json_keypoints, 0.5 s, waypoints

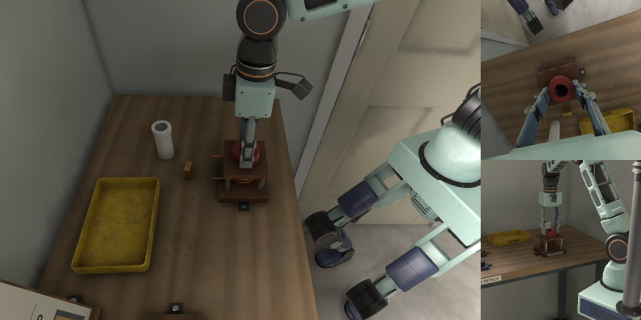R 506 -154 117, 0 -1 -100, 37 93 -1, 56. Camera 702 217 561, -29 -58 -76, -92 38 6
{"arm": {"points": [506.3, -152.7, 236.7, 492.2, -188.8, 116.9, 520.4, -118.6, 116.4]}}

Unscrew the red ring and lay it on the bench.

{"arm": {"points": [506.3, -154.0, 236.6, 511.6, -187.3, 116.8, 500.1, -122.1, 116.5]}}
